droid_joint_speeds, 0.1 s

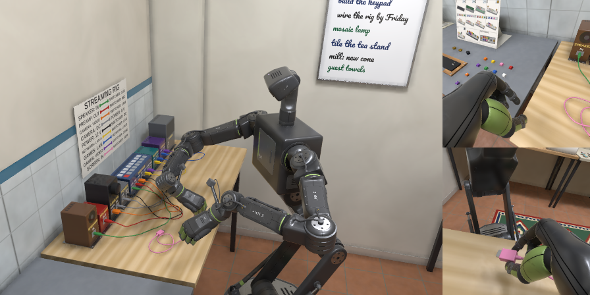R joints 70 20 -88 77 114 -98 -72, 352 -78 874, -30 -33 -89, -75 66 0, 7, tips 16 30 125, 16 61 125, 7 44 65, -9 40 58, -21 40 53. L joints 59 70 -67 127 45 -57 92, 474 217 981, 16 -46 -87, -95 -31 -1, 10, tips 15 -29 124, 15 -65 126, 6 -43 74, -10 -40 66, -21 -39 59. Torso joints 442. Base. Camera 723 1289 1826, -29 -86 -42, -95 30 4

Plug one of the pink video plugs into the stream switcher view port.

[-0.08, 0.51, 0.20, 0.45, 0.11, 0.36, 0.48, 1.00, 0.000, 0.000, 0.000, 0.000, 0.000, 0.000, 0.000, 0.000, 0.000, 0.000, 0.000, 0.000, 0.000, 0.000, 0.000, 0.00, 0.00, 0.00, 0.00, 0.00, 0.01, 0.00, 0.90, 0.000, 0.000, 0.000, 0.000, 0.000, 0.000, 0.000, 0.000, 0.000, 0.000, 0.000, 0.000, 0.000, 0.000, 0.000, 0.000, 0.000, 0.000, 0.00]
